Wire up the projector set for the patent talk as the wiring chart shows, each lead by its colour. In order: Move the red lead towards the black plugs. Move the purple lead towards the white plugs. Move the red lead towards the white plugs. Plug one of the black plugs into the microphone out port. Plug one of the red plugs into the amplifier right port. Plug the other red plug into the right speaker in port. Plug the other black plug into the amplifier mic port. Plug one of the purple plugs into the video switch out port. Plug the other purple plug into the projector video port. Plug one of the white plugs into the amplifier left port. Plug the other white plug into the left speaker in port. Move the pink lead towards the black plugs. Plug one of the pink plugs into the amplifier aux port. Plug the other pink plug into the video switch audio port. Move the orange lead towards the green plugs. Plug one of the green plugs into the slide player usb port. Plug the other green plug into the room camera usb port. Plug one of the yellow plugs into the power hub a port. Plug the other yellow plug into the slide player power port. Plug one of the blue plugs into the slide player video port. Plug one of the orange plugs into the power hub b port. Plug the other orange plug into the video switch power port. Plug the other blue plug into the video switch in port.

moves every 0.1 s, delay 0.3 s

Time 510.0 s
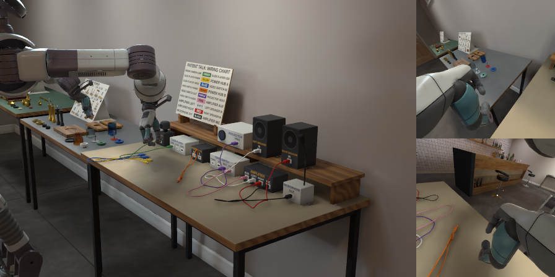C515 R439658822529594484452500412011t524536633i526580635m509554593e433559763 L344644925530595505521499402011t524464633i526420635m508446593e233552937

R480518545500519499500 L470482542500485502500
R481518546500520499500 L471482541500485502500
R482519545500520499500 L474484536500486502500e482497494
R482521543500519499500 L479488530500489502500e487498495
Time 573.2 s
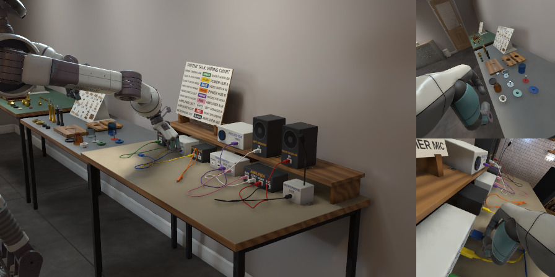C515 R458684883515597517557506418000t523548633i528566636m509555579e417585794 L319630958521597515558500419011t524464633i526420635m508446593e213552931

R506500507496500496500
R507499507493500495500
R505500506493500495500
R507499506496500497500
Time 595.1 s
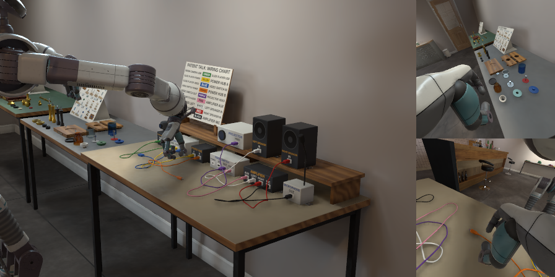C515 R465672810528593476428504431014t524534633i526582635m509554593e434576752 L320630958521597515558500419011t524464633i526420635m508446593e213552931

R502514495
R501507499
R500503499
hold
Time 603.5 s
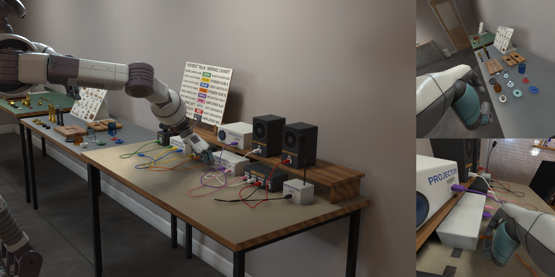C515 R502684832533593518545501411000t521544633i527570637m509556578e433574761 L319630958521597515558500419011t524464633i526420635m508446593e213552931

R500500500
R499500499
hold
hold
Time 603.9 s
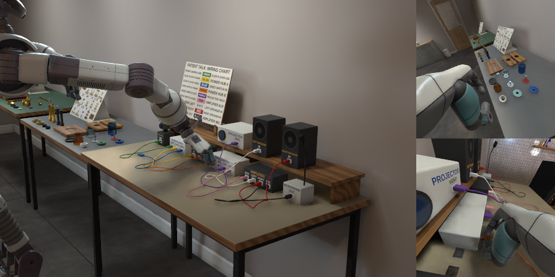C515 R503684833534593518545501411000t521544633i527570637m509556578e433574761 L319630958521597515558500419011t524464633i526420635m508446593e213552931

hold
hold
hold
hold
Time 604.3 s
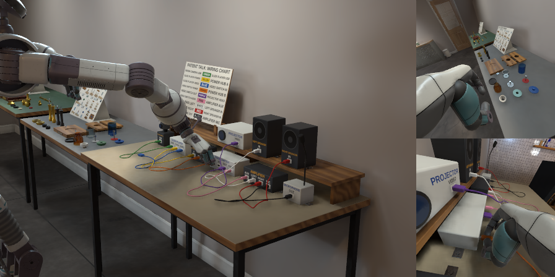C515 R502684833533593518545501411000t522544633i528570637m509556578e433574761 L320630958521597515558500419011t524464633i526420635m508446593e213552931

Rt509526485
R501501500501500500500
R502501501504500499500
R503502501507500498500
R504501502506500498500
R505501503502500498500
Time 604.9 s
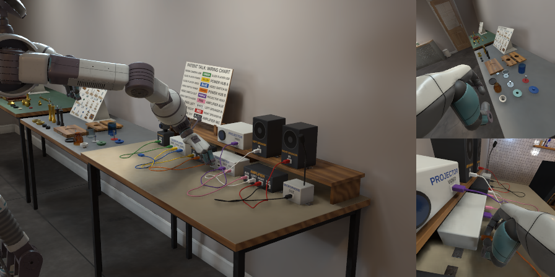C515 R502684833534592518545502411000t522544633i528570637m509556578e433574760 L320630958521597515558500419011t524464633i526420635m508446593e213552931

R506500504496500497500
R506500505493500495500
R507500506
R508500506499500499500t506526484i506473480
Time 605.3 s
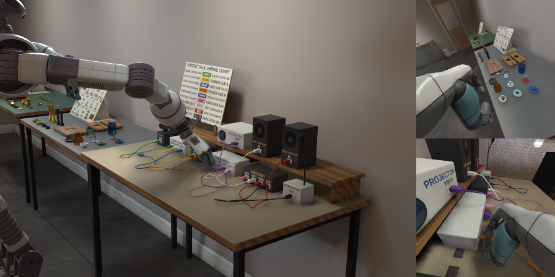C515 R502685833536590523545505411000t522544633i527570637m509556578e433574759 L319630957521597515558500419011t524464633i526420635m508446593e213552931

R507500504502500502500
R504501502503500502500
R502500500502500502500
R500500499
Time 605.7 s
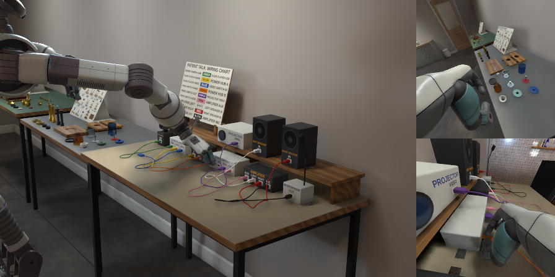C515 R504685834539590519545499411000t522544633i527570637m509556578e432575762 L319630958521597515558500419011t524464633i526420635m508446593e213552931

hold
hold
hold
hold
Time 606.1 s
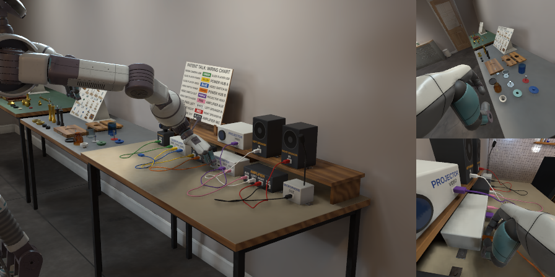C515 R504685834538590521545502411000t522544633i527570637m509556578e433575761 L320630958521597515558500419011t524464633i526420635m508446593e213552931

Rt503514493i503485491
Rt499500500i500499500
Rt500499500i500501500
hold
Rt501499500i500501500
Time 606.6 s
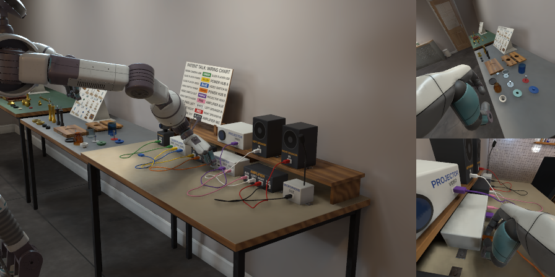C515 R504685834538590521545502411000t521543633i527570637m509556578e433575761 L320630958521597515558500419011t524464633i526420635m508446593e213552931

Ri500501500
Rt500495500i499505500m500500501
R500500500t502491500i499511498m500499507
Rt502491500i499509498m500498509
Rt502497500i499505499m500498509
Rt501501500m500500507
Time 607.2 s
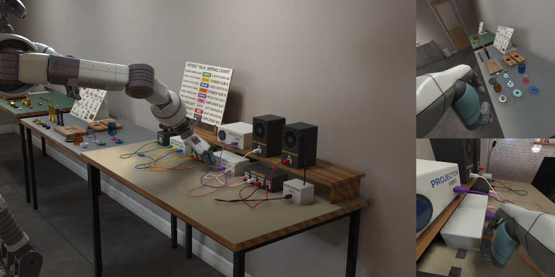C515 R504685834537590521545502411008t522537633i526576637m509555580e433575761 L320630958521597515558500419011t524464633i526420635m508446593e213552931

Rt501503500i500499500m500501505
Rm500501504
hold
Rt500501500
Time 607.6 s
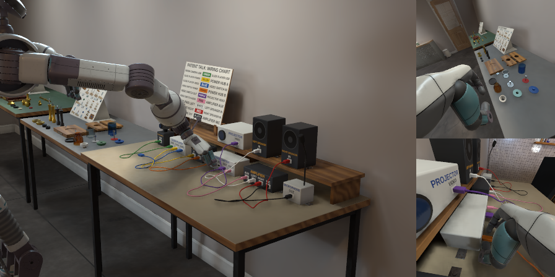C515 R504685834537590521545502411012t524535633i526581635m509554591e433575761 L320630958521597515558500419011t524464633i526420635m508446593e213552931

hold
R499497499
R497493498
R492484494
R485475489e507476482
R476469486500497500500
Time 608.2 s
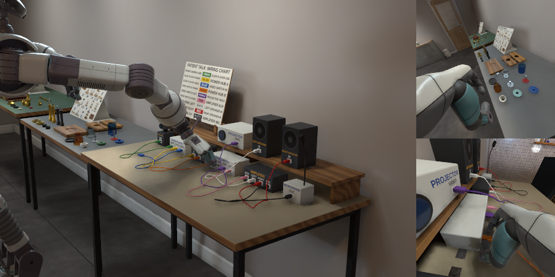C515 R504684834537590521545502411011t524536633i526580635m509554593e433574760 L320630958521597515558500419011t524464633i526420635m508446593e213552931

R465468487500493501500
R459473494499487502500
R460479506499480503500
R463486517498475503500
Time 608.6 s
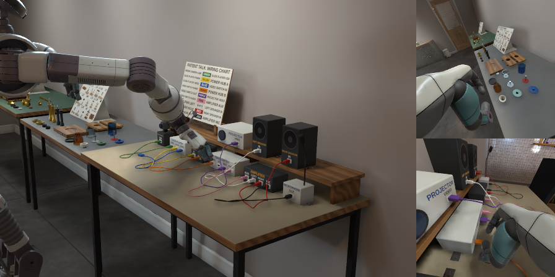C515 R496674829537590522547502412011t524536633i526580635m509554593e436563750 L320630958521597515558500419011t524464633i526420635m508446593e213552931

R466490523498473503500
R467493526498473503500
R467495525498473503500e501496489
R467496525498472503500e501501487
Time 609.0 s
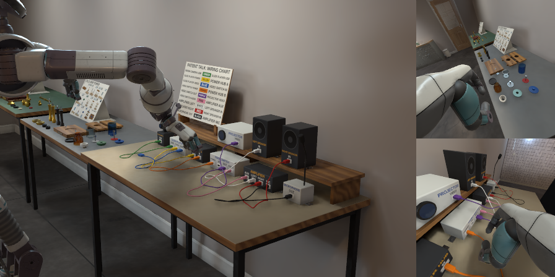C515 R480666832528592529570502428011t524536633i526580635m509554593e437555742 L320630958521597515558500419011t524464633i526420635m508446593e213552931

R467497525498472503500
R468497526498472502500
R467498527498472502500
R466501527498472502500
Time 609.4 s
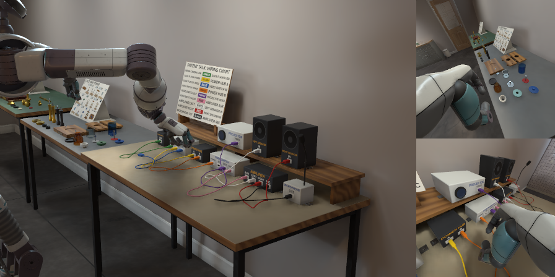C515 R466665843512593533591503459011t524536633i526580635m509554593e437554739 L320630958521597515558500419011t524464633i526420635m508446593e213552931

R467503527498472502500
R467506526498473502500e500507503
R467507526498473501500e500510505
R467510526498473501500
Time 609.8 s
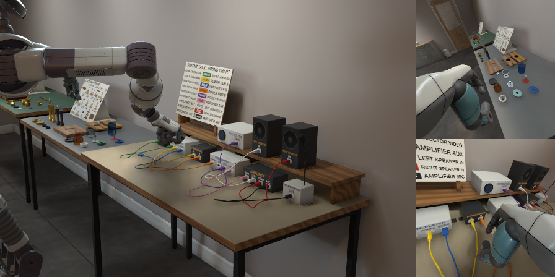C515 R452664853498595532600504496011t524536633i526580635m509554593e437552741 L320630958521597515558500419011t524464633i526420635m508446593e213552931

R467511527498472500500
R468514527497473500500e498512516
R467518527497474500500e497516518
R471522524498478500500e496515522
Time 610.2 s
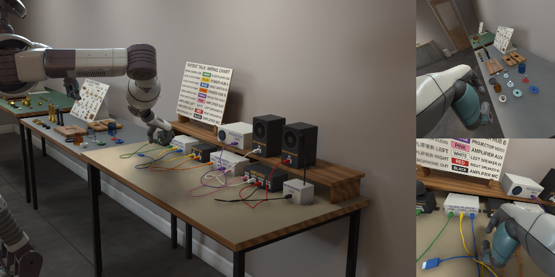C515 R439667863486596525594506533011t524536633i526580635m509554593e437554745 L320630958521597515558500419011t524464633i526420635m508446593e213552931

R476525521499482500500e496515522
R483526514500489500500e497523513
R490521508e499526503
R497512504501499500500e499519498
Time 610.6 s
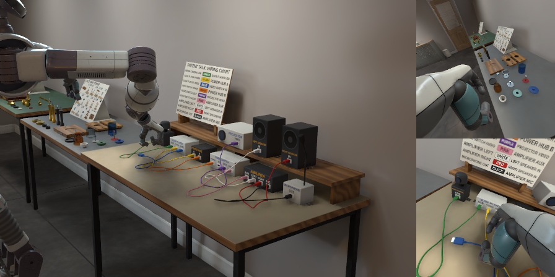C515 R426674873480597515578507562011t524536633i526580635m509554593e435559754 L320630958521597515558500419011t524464633i526420635m508446593e213551931

Re500511498
hold
hold
R500501500
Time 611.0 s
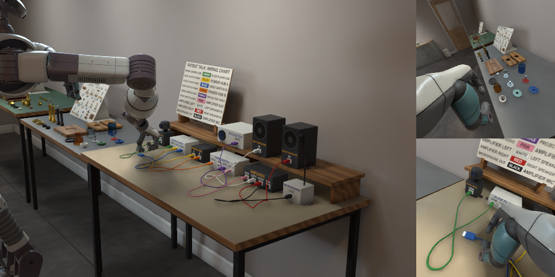C515 R422682876479597513574507567011t524536633i526580635m509554593e435567755 L320630958521597515558500419011t524464633i526420635m508446593e213552931

hold
hold
hold
hold
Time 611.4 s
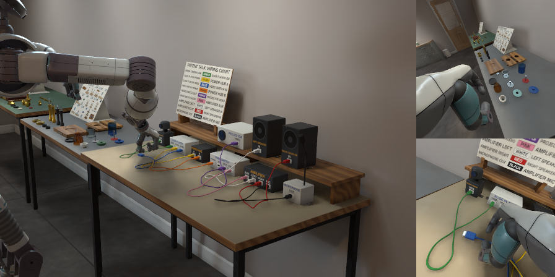C515 R423682876479597514574506567011t524536633i526580635m509554593e435567755 L320630958521597515558500419011t524464633i526420635m508446593e213552931

hold
R499502502
R497503504500501500500
R494507508500502500500
R492510511500503500500
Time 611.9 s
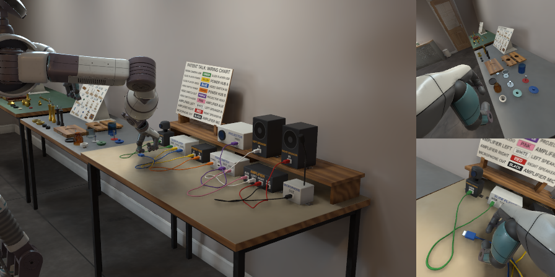C515 R423682876479597514574506567011t524536633i526580635m509554593e435567755 L320630958521597515558500419011t524464633i526420635m508446593e213552931

R493515510
R495516507500501500500
R497514503
R499510501
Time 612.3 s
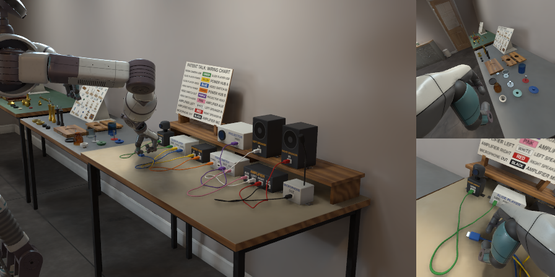C515 R420686880479597514576507565011t524536633i526580635m509554593e434571759 L320630958521597515558500419011t524464633i526420635m508446593e213552931

hold
hold
hold
Ri500501501
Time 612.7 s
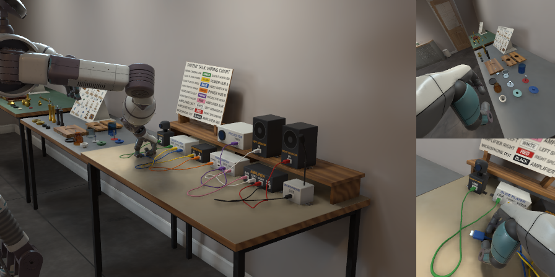C515 R419690881479597514576507565010t524536633i526579635m509554593e433575760 L320630958521597515558500419011t524464633i526420635m508446593e213552931

hold
R500501499
R500500499
R500499499
Ri499501501
Ri499501501
hold
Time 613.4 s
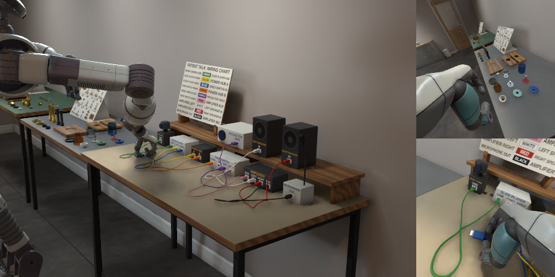C515 R419690881479597514576507565010t524536633i526580635m509554593e433575760 L320630958521597515558500419011t524464633i526420635m508446593e213552931

hold
R499500501t500503500i501496499
R498500501t500504500i501494499
Rt500504500
Rt500503500i501495500
Ri501496500
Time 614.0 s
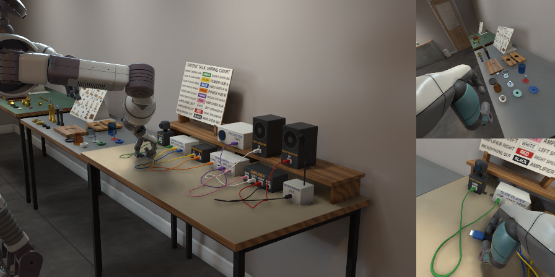C515 R419689881479597514576507565008t524538633i526579636m509554593e433574760 L320630958521597515558500419011t524464633i526420635m508446593e213552931

Rt500502500i501495500
R500501500t500503498i500495498m500500499
Rt501514493i502486492m500500497
Rt503524486i504478485m500499496
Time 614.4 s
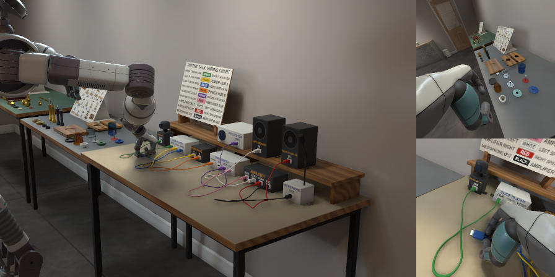C515 R419689881479597514576507565003t524540634i527574636m509554593e433574760 L320630958521597515558500419011t524464633i526420635m508446593e213552931

Rt504527484i506476483m500500496
Rt505529483i506474482m500500496
Rm500500496
R500497500m500500496
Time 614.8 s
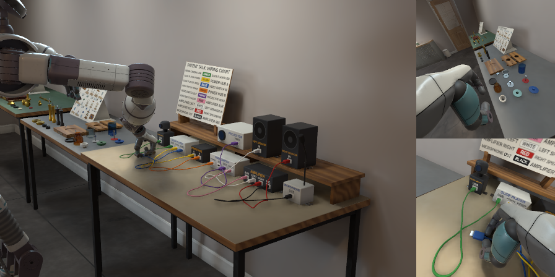C515 R419689881479597514576507565003t524540633i527573636m509554590e433574760 L320630958521597515558500419011t524464633i526420635m508446593e213552931

R501491500i506473482m500500496
R502481501500501500500
R504473500500503500500i506473481m500500496e503479498
R508470496500510500500t503523487i505478486
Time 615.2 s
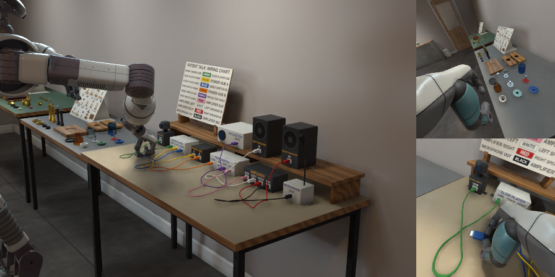C515 R419689881479597514576507565002t524541634i527574636m509554585e433574760 L320630958521597515558500419011t524464633i526420635m508446593e213552931

R513471490499517500500m500501497
R517479485499523500500
R518484484500525500500t504525485i506476484m500501499
R518489483500527500500t504525484i506476483m500501499
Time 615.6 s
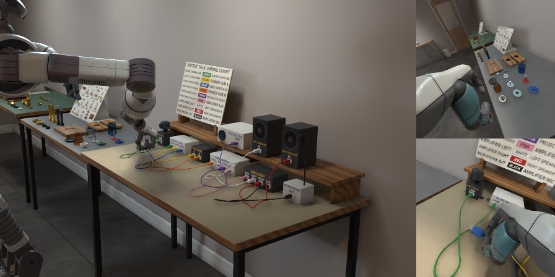C515 R421678880481597516581506558000t525548631i528566634m509554580e435567757 L320630958521597515558500419011t524464633i526420635m508446593e213552931

R518489483499527500500e500499498
R518491481499527500500t504526482i506475481e500499500
R518492481499527499500
R518495478499527500500
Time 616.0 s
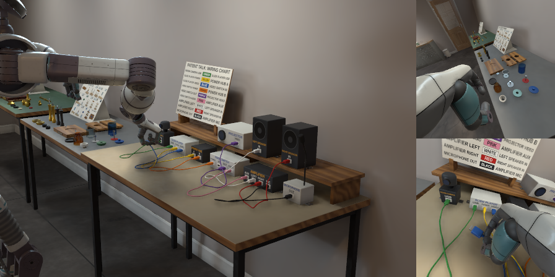C515 R429672873487597522596507526000t525549633i528565635m509556579e435567754 L320630958521597515558500419011t524464633i526420635m508446593e213552931

R519495478499527500500
R519497477499527500500
R517499476499526499500
R517499476499526499500
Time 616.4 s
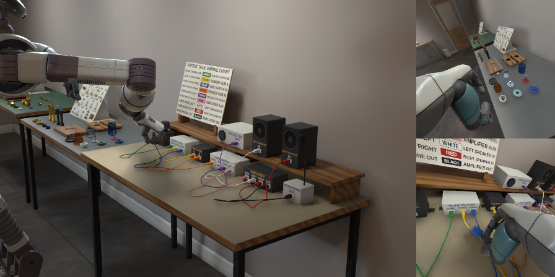C515 R436669866495597525599508490000t525549633i528565635m509556578e435568752 L320630958521597515558500419011t524464633i526420635m508446593e213552931

R518500475499526500500
R518502474499526500500
R518503474499525500500e499505498
R518504473499524499500e499504497
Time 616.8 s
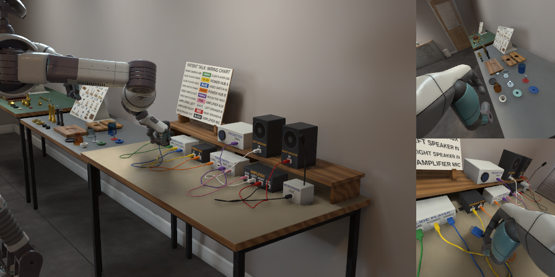C515 R444668856505597525589507456000t525549633i528565635m509556578e435570751 L320630958521597515558500419011t524464633i526420635m508446593e213552931

R519503473499523499500
R520506471499522500500
R523505470499520500500
R526506468499517499500
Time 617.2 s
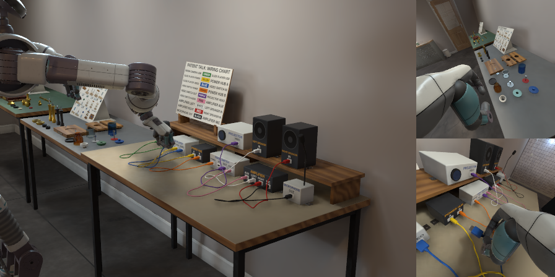C515 R451668845513597522569507428000t525549633i528565635m509556578e435572749 L320630958521597515558500419011t524464633i526420635m508446593e213552931

R527507468499514499500
R529508467498509499500
R531509467498504499500
R532510466498500499500
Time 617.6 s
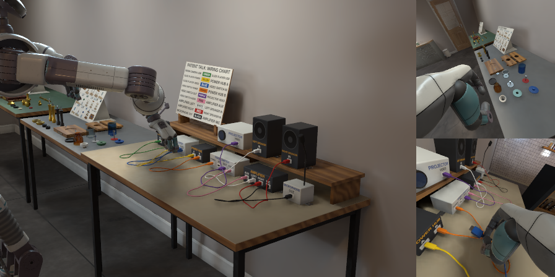C515 R461671833519597517548506413000t525549633i528565635m509556578e435575743 L320630958521597515558500419011t524464633i526420635m508446593e213552931

R532511467498497499500
R533512469498495498500
R533514473498495498500
R530517482499496499500
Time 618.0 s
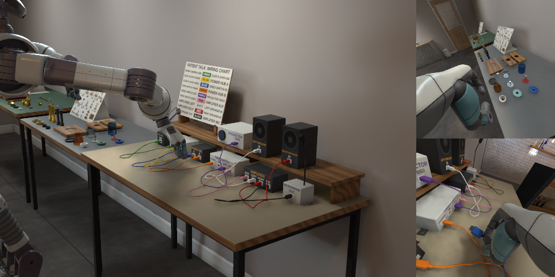C515 R473675820520597513544503410000t525549633i528565635m509556578e436575735 L320630958521597515558500419011t524464633i526420635m508446593e213552931

R526517491
R517514498500499499500
R510509501
R504505502
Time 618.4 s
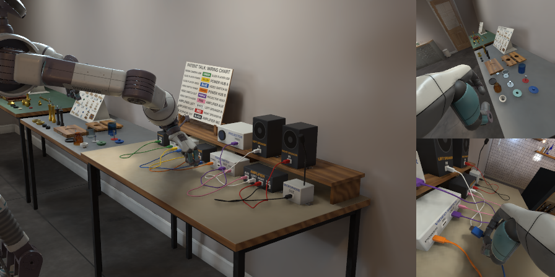C515 R486681810520597513549501413000t525549633i528565635m509556578e436577731 L320630958521597515558500419011t524464633i526420635m508446593e213552931

hold
hold
hold
hold
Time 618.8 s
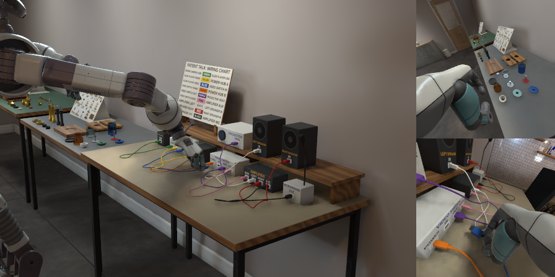C515 R490684810521597513549501413000t525549633i528565635m509556578e435578732 L320630958521597515558500419011t524464633i526420635m508446593e213552931

R500500501
R500499501
hold
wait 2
R501500501500499501500
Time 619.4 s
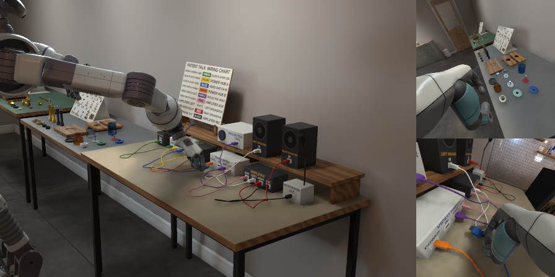C515 R490684811521597513550501413000t525549633i528565635m509556578e435578732 L320630958521597515558500419011t524464633i526420635m508446593e213552931

R503500502500497502500
R507500505499495504500e501495504
R511500506499493505500
R515500509498490506500
R516500509498489507500
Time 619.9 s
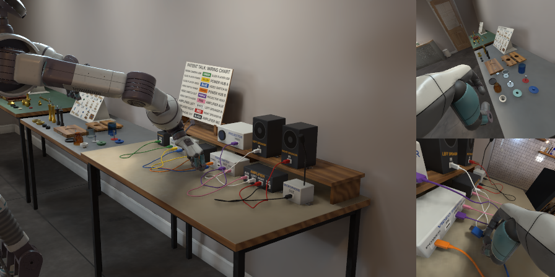C515 R491684811519597513552501414000t525549633i528565635m509556578e435578733 L320630958521597515558500419011t524464633i526420635m508446593e213552931

R516500509498490507500
R513500507498492506500
R509500505498494504500
R506499504499496503500
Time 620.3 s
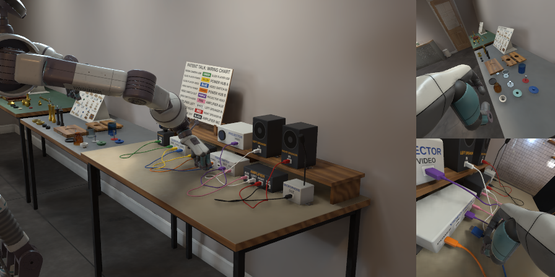C515 R496684814508599512562504422000t525549633i528565635m509556578e436577736 L320630958521597515558500419011t524464633i526420635m508446593e213552931

hold
R501500500500499500500
hold
hold
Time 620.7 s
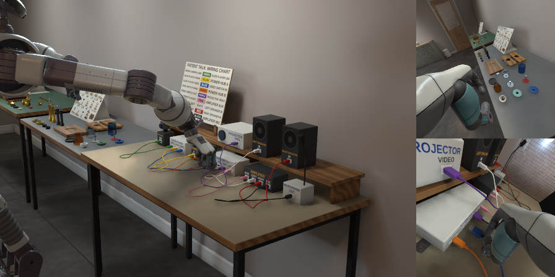C515 R499684816502599510568506427000t525549633i528565635m509556578e436577739 L320630958521597515558500419011t524464633i526420635m508446593e213552931

hold
R502500502
R504500503
R507500505
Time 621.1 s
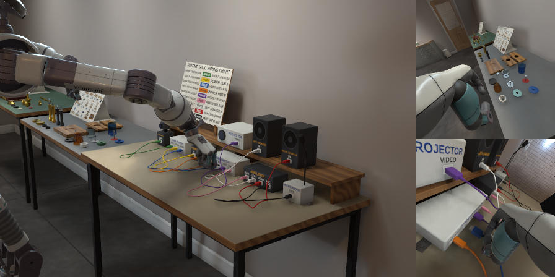C515 R499684816502599510568506427000t525549633i528565635m509556578e436577738 L320630958521597515558500419011t524464633i526420635m508446593e213552931

R508500506
R507500506
R505500504
R504499502
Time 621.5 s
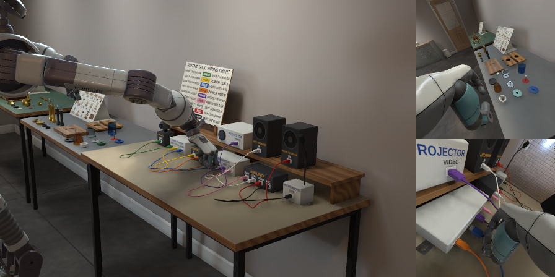C515 R501684818502599510568506427000t525549633i528565635m509556578e435577741 L320630958521597515558500419011t524464633i526420635m508446593e213552931

R503499502
hold
hold
hold
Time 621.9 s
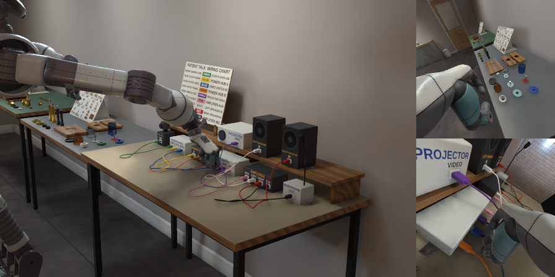C515 R502684819502599510568506427000t525549633i528565635m509556578e435578742 L319630958521597515558500419011t524464633i526420635m508446593e213552931

R502500502501501501500
R503500501503501502500
R503500501504500503500
R504500501
